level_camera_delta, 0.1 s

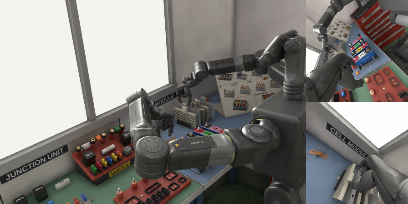R 110 733 1580, 0 100 0, -70 0 71, 25, tips 15 19 124, 15 74 125, 6 43 74, -10 40 66, -21 39 59. L -5 672 1136, 0 100 0, -71 0 -70, 24, tips 15 -19 124, 15 -74 126, 6 -43 74, -10 -40 66, -22 -39 59. Base. Camera 1724, -3 41 91, 100 8 0

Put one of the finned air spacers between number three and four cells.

R500505501t500500500i500501500m500500500l500500500 L500500500500500500501t500501500i500500500m500500500r500500500l500500500 B500500500
